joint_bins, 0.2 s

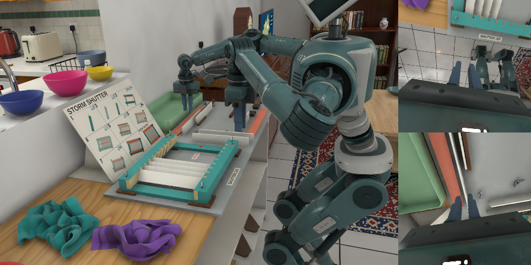R joints 101 14 -122 50 -62 75 -62, 616 -157 116, 0 0 -100, -100 -2 0, 15. L joints 105 90 -75 138 -67 110 -132, 255 330 253, 0 0 -100, -8 -100 0, 18. Torso joints 308. Base. Camera 38 1202 616, 33 -86 -39, -94 -34 -5

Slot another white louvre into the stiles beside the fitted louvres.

122 127 127 126 126 123 127 34 128 128 128 128 128 128 128 41 128 128 128 128
